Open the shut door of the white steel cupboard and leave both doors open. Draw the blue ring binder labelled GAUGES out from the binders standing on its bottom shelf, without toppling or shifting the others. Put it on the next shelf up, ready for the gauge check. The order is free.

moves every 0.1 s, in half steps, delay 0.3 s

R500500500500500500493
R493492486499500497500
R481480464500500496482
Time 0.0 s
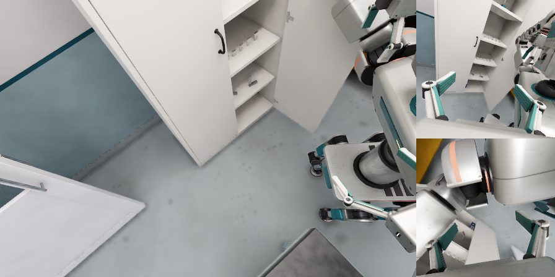C562 R610634388500600500498500400144e596609461 L574632289474529592593484532144e588682181

R459470437499502493500
R440466416498504490485
R420474413495510491500
R400490423494516493482
R384508440496524498500
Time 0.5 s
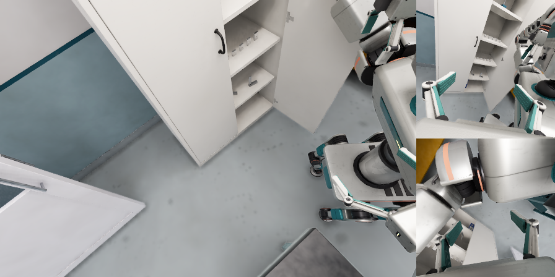C562 R605630380504600500497500400112e590605453 L574632289474529592593484532144e588682181

R373524461498530504481
R370536479503532508500
R371542493510534513482
R373544502516536518500
R381542508522536520484
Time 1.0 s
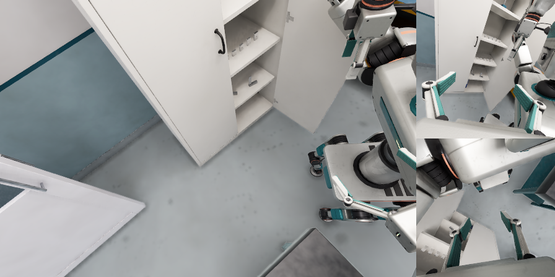C562 R581631367506600498480499402078e582605444 L574632289473529592593484532144e588682181

R389538516525536524500
R396534525527534524490
R400528536527534524500
R402522545527532524500
R403518559526534526500
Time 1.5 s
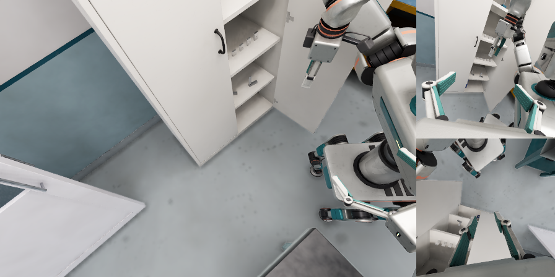C562 R556640369494599513455509411040e581602438 L574632289474529592593484532144e588682181

R402516571523534527500
R401516584523534527500
R403514595522534525500e499504506
R404512603522534525500
R406512608522534525500
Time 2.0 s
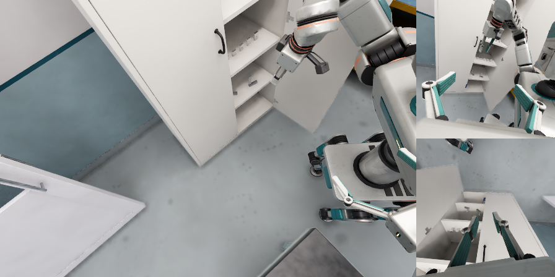C562 R535645381483593534432514428040e582599434 L574632289474529592593484532144e588682181

R410510609524534525500
R412508608526532526500
R414504605527532524500
R417504604527532524500
R422502597525532524500e477518488
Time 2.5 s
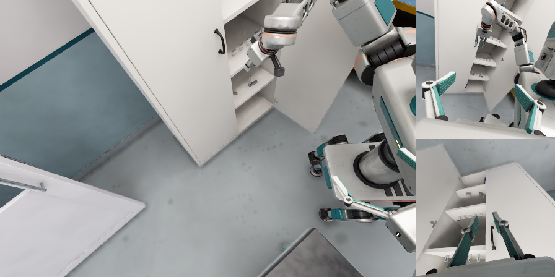C562 R515647404479582553414511449040e581600435 L574632289474529592593484532144e588682181

R428502591525528524500
R440500579522524520500
R453500565517518516500
R469500543511512511500
R483500523506506507500
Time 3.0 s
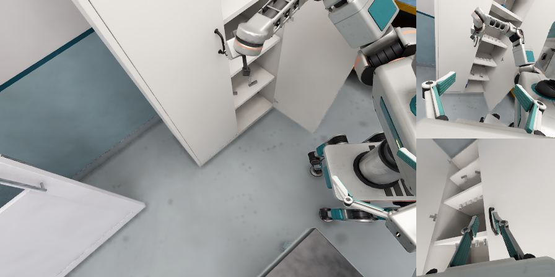C562 R498648424481568571404503471040e576603431 L574632289474529592593484532144e588682181

hold
hold
hold
R495518522500500500497
R489534541500500500495
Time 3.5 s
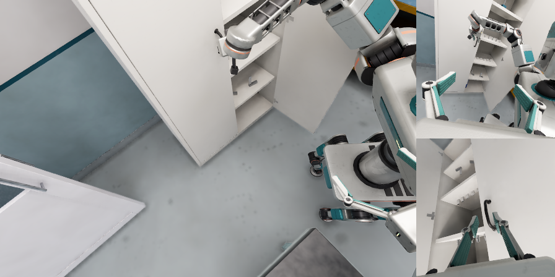C562 R494647429482563575403500477040e574605430 L574632289474529592593484532144e588682181

R485552561
R482556566
R484548558
R489538547e496532535
R492524529503500499500
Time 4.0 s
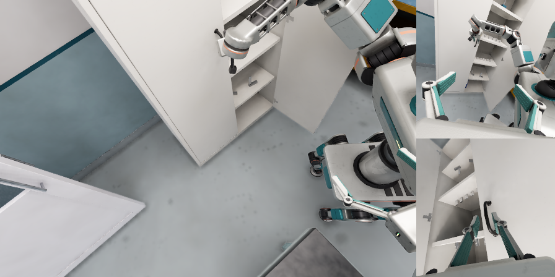C562 R492655438482563575403500477035e573609436 L574632289474529592593484532144e588682181

hold
hold
R500500500500500500465
hold
hold
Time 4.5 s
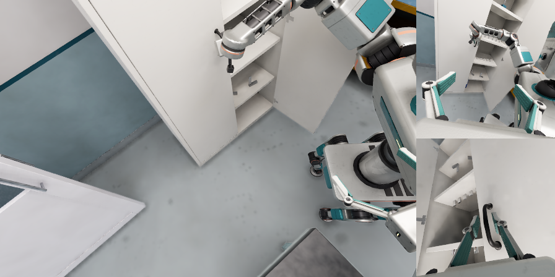C562 R490660444482562576403501477035e573613440 L574632289474529592593484532144e588682181

hold
hold
hold
hold
hold
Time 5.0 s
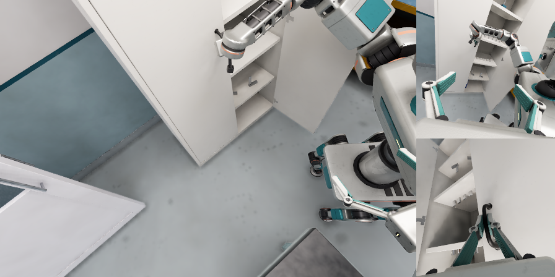C562 R490660444481563576403500477011e573614441 L574632289474529592593484532144e588682181

R509500489501498498500
R518500473
R527500453500496496500
R534500436500494496500
R541500415498490495500
R544500401497488497500
R541500394497488497500e495482465
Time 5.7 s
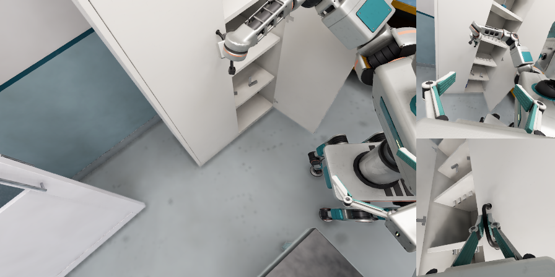C562 R493660440481562576403499476010e573612439 L574632290474529592593484532144e588682181

R535500393497488497500e493480456
R526500404497490497500e495476450
R520500417499490497500e496478453
R514500432499492497500
R509502447
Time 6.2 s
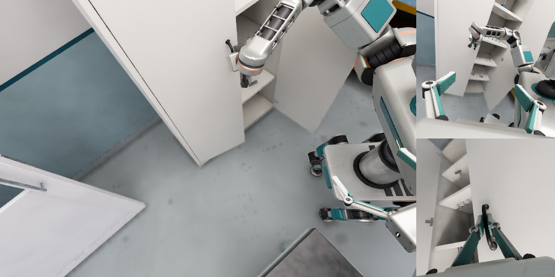C562 R501660420476562575405500470010e573607431 L574632289474529592593484532144e587682181

R505502467
hold
R502502496500496500500
R502502501500496500526
hold
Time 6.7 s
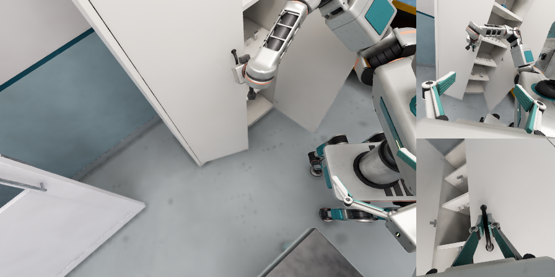C562 R503660407475563574406501467010e572605424 L574632289474529592593484532144e587682181

R499500502
hold
R501498498
R507500479
R515502459
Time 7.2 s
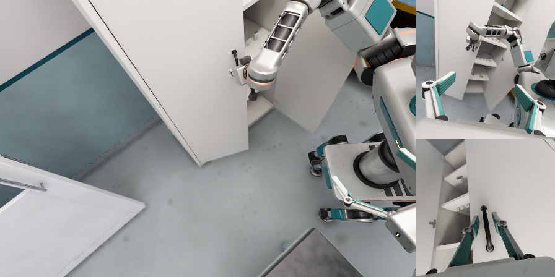C562 R504660407474563573406501466036e572605425 L574632289474529592593484532144e587682181

R520510437493492501500
R521524426488484502500
R515542424480476502500
R507554423474470504500e475550539 L497498503500500500493
R500560424469466506500 L481490518497502501500
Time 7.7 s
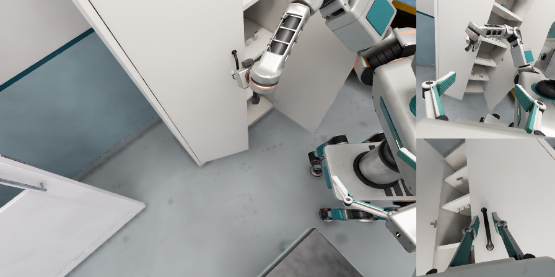C562 R506661400471564571407500463036e571604422 L574632289474529592593484532144e587682181

R495562426468466508500 L464478539497504503482
R489564428467466510500 L444468561495504502500
R488566427466468509500 L429464574494506504486e413438556
R486562426464468508500 L419462583492506503500e405438570
R488560427462468508500 L416464590491506505488e407444580
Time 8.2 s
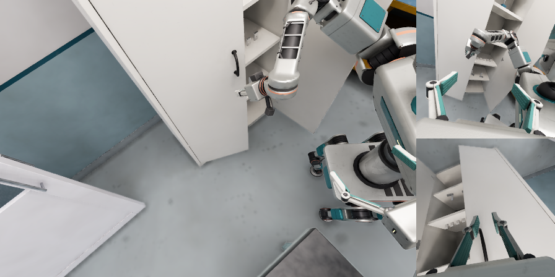C562 R507672383454574550418487444036e565617430 L571630293475530592594485531126e582676184

R488560427462470508500 L412468593491506505500
R491562424463470506500 L412474593493506506487
R491564424461470505500 L410480594493506506500
R494566423462470503500 L408486593493506506487
R496566422461470499500 L407494595491506505500
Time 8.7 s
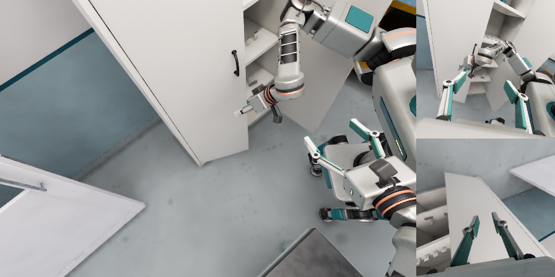C562 R504686367442580517434466433036e561636439 L553622311479535591596489526098e563664200

R501566422462468497500 L407500595492506508488
R503570421463468495500e504616521 L410506594493506506500
R508572421464466493500e509616515 L408512593493506506488
R510574421465466490500e511612509 L410518594493506506500
R511572422468466488500 L413522591493506506492
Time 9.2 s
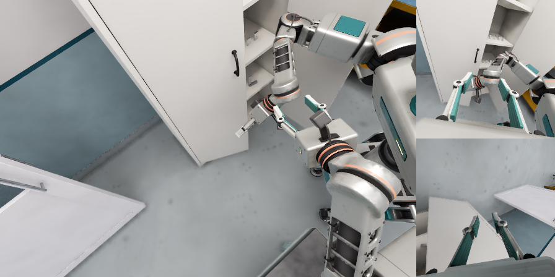C562 R503700350442579482449447433036e560658445 L534620332483541590598494521064e552656219

R512568427470468489500 L422524580493504506500
R512560436473472491500 L434524568494504504500
R507540457481482494500 L456516542
hold
hold
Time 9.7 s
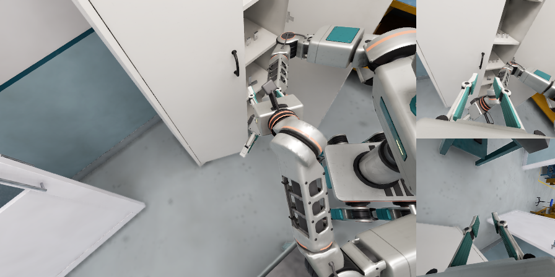C562 R506715334456575451460435436036e562679445 L516624351486546588599499516044e547651237

R501502498 L498500499
hold
hold
hold
hold
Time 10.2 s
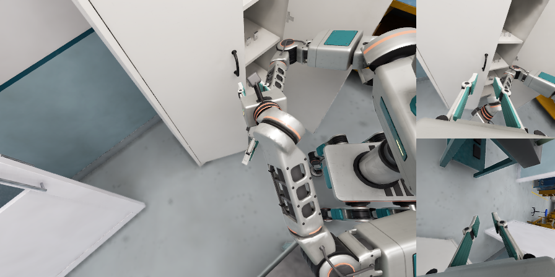C562 R506718330461573444462431438036e562683445 L512626355487546588599500515044e547651239

L501498498
hold
hold
hold
hold
R504514485491494496500 L496516524
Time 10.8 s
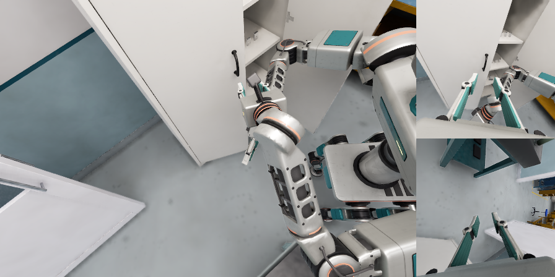C562 R506719330461573444462431438036e562683445 L512626355486546588599500515044e547651239

R512530468479488493500 L491534551
R518546453468482488500 L487554577
R521554446462482488500 L485564591
R524556439460482487500 L484566598
R528558434458484486500 L485566602
R527560431457488484500 L484568604
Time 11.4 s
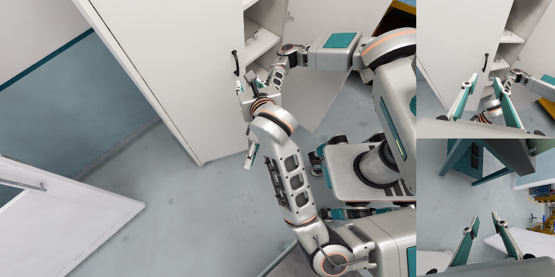C562 R509725323470565430463425445036e565693444 L510633365487546588599499515044e545654246

R527562431457492484500 L484572604e501534583
R531564428458496482500 L485570602e505534585
R531564426456500481500 L485568600501498503494e510530585
R533562427457504479500 L485558591e512522579
R532558431458506480500 L487548581501498503490e512516573
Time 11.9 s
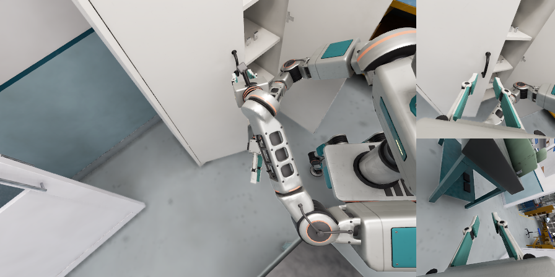C562 R515738308484543411458416467036e573713436 L507648388487546588599499515044e545660264

R532554435459510478500 L489538567
R530550441462512477500 L491530553500500500466
R528542451466512477500 L493518532
R523532462472512479500 L498506514
R516522478480508485500
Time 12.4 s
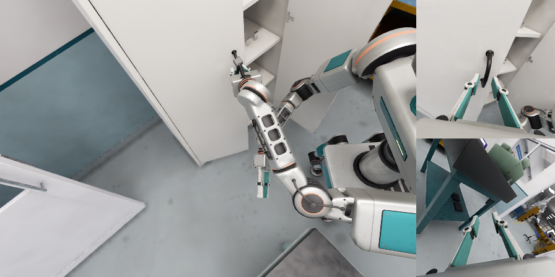C562 R522750293485516402443418495036e588734420 L504659405486546588599500515021e548664279

R507512490
R501502498496502498500
hold
hold
R503506493493504495500 L503504484
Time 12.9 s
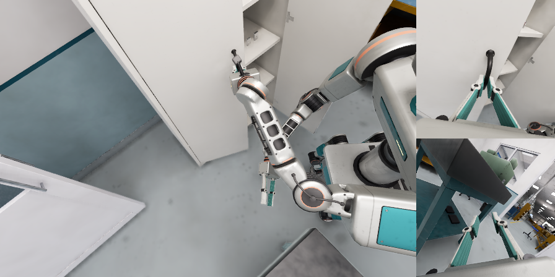C562 R525755288481504402435424510036e597741411 L504659407486546588599500516010e548663281

R507514488488506488500 L503504467
R512522481481510483500 L505504443
R513522484480514481500 L503504427
R513524486477516477500 L502504409498498499500
R509522489478518475500 L496504392
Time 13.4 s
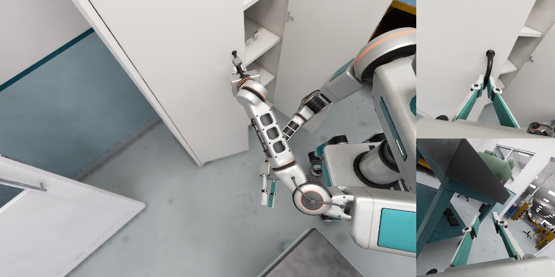C562 R526756287478500403432428516036e601744407 L504659402487546588599500514010e547665276

R506524492479518472500 L489504378
R502522494481518472500 L482504368
R501522498482516471500 L473504365497496501500
R497522501483516469500 L465504363497494501500
R495520502484514467500 L455504366e512516405
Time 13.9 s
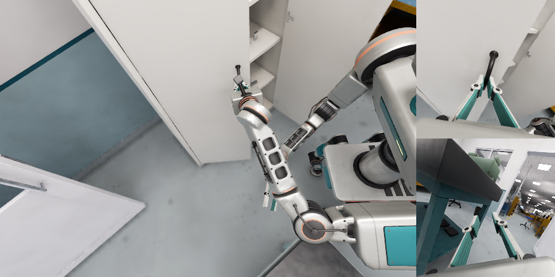C562 R528761284465490407423446535036e614749398 L504659380488547588599499514010e545668256

R491520505486514468500 L447504369499492502500
R489518506486512466500 L439504372499490502500
R486516507486512466500 L432504375498490504500
R484514506487510464500 L423504380498490504500
R483514504489508465500 L417504384498490504500
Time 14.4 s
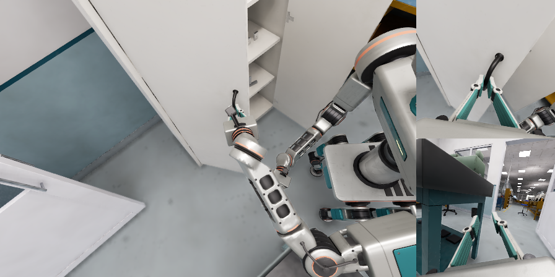C562 R526766285453489412418470548036e621751393 L495659352487548587599498516011e547670237

R481514505489504465500 L408504389498488504500
R478516506489504465500 L403504396498486504500
R477518508490502463500 L401504406498486504500
R478522506492502462500 L404506415500486504500
R475524509494500463500 L412506430500488504500
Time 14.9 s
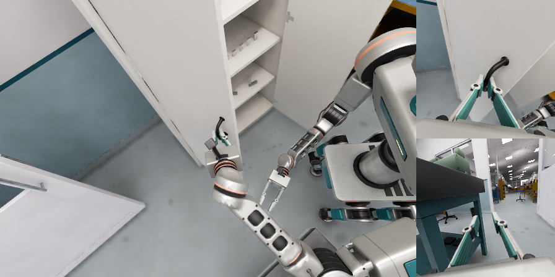C562 R523769286446495416416497554036e621750393 L478659328483549585598498521011e549666228

R473526508494498463500 L423506441498490504500
R468528514497498462500 L437506454499490502500
R465530520499498462500 L448506463
R460532527501500461500 L467506475
R457534534503502462500 L481506483499494502500
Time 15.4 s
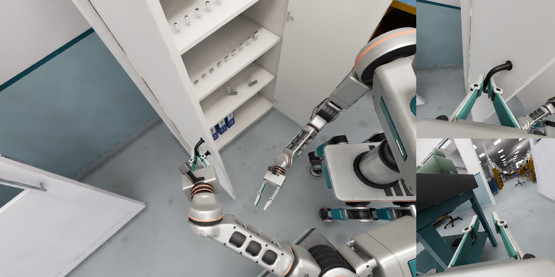C562 R517774288446505416419524553036e611748400 L461659315478550584597499526011e548659232

R453534543506504461500
R451534553508504462500 L495506491497496501518
R449534563509506463500
R448534571511508463500 L498502490
R449530583514512467500 L506486481
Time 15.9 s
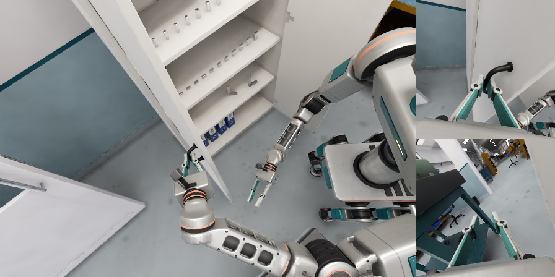C562 R508781295449522417429544555036e593739411 L457659313476549584596500528012e547658234

R450530592515516470500 L511474463
R451530599518518473500 L520460439
R452530601517520477500 L525446426
R455524605518522479500 L534422425
R460522603517524481500 L542404431
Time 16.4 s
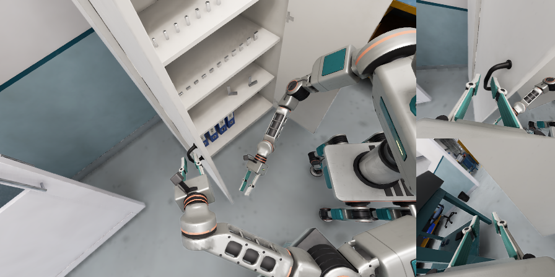C562 R498788313449542425447554566036e575722423 L458656306475550583596500529030e548657229

R462520605517524486500 L546390439500500500500
R464520604516526487500 L546386443
R466518605518526488500 L544390447
R469514598517526490503 L540396452
R474512591517526492500 L535412458
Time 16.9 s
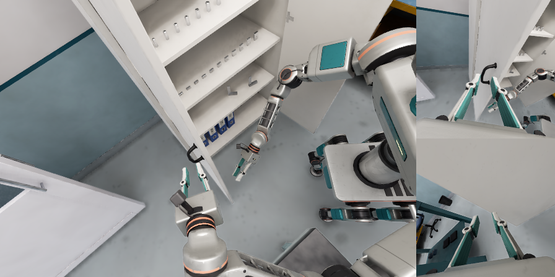C562 R489793336443556440467551579036e567707431 L466636292474550583596500529030e553647220

R480510578513522495500 L527430468
R487506551510514498500 L517458481
R494504524505508498500 L507480490
hold
hold
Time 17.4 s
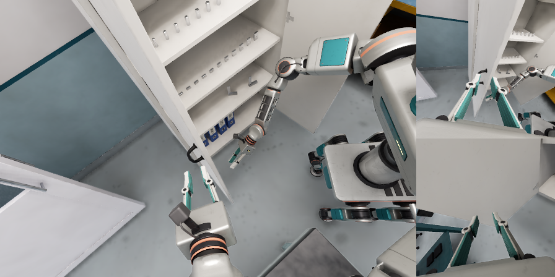C562 R483795354438565457484543589039e563699435 L473618283474550583596500529030e557636217

hold
hold
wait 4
L499502502
hold
hold
